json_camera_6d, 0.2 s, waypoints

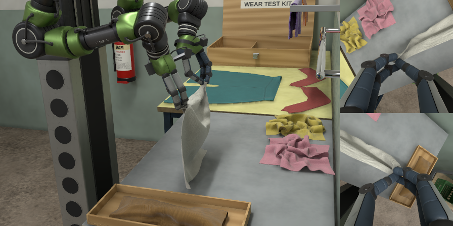R 27 -27 1127, 40 89 20, 24 11 -96, 0, tips 0 -3 141, 12 2 144, -12 5 145. L 104 -106 1334, 39 90 18, -77 43 -48, 0, tips 0 6 145, 12 -6 147, -12 3 145. Base. Camera 1405, -5 -94 -34
{"right": {"position": [0.027, -0.027, 1.127], "rotation": [0.885, -0.433, 0.169, 0.239, 0.111, -0.965], "gripper": 0.000, "thumb": [0.000, -0.003, 0.141], "index": [0.012, 0.002, 0.144], "middle": [-0.012, 0.005, 0.145]}, "left": {"position": [0.104, -0.106, 1.334], "rotation": [0.508, -0.045, -0.860, -0.768, 0.428, -0.476], "gripper": 0.000, "thumb": [0.000, 0.006, 0.145], "index": [0.012, -0.006, 0.147], "middle": [-0.012, 0.003, 0.145]}, "base": [0.000, 0.000, 0.000]}

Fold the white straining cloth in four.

{"right": {"position": [0.065, -0.079, 1.094], "rotation": [0.881, -0.460, -0.106, -0.025, 0.178, -0.984], "gripper": 0.000, "thumb": [0.000, 0.008, 0.135], "index": [0.012, -0.008, 0.139], "middle": [-0.012, -0.009, 0.138]}, "left": {"position": [0.142, -0.158, 1.302], "rotation": [0.659, -0.230, -0.716, -0.585, 0.441, -0.680], "gripper": 0.000, "thumb": [0.000, -0.014, 0.133], "index": [0.012, 0.012, 0.138], "middle": [-0.012, 0.017, 0.137]}, "base": [0.000, 0.000, 0.000]}
